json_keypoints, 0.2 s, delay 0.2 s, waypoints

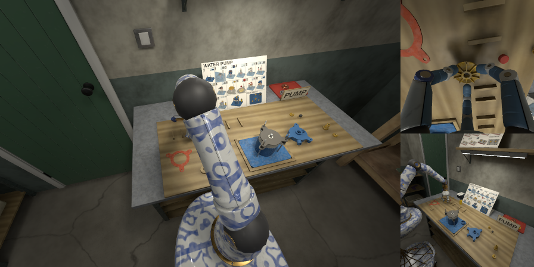R 558 27 47, 1 0 -100, 78 -63 1, 42, tips 0 -28 146, 25 13 146, -27 15 146. Base. Camera 15 131 704, 62 -17 -77, -26 -97 0
{"arm": {"points": [556.8, 27.0, 167.3, 533.6, 46.0, 47.0, 582.0, 7.2, 47.5], "thumb": [0.0, -27.5, 145.5], "index": [25.3, 13.3, 145.7], "middle": [-27.0, 15.2, 145.8]}, "base": [0.0, 0.0, 0.000]}

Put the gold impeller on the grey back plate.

{"arm": {"points": [523.6, -33.8, 229.5, 506.9, -19.4, 109.2, 543.6, -48.9, 109.8], "thumb": [0.0, -18.1, 142.3], "index": [11.3, 6.8, 140.5], "middle": [-12.6, 7.4, 140.4]}, "base": [-0.2, 0.2, 0.000]}
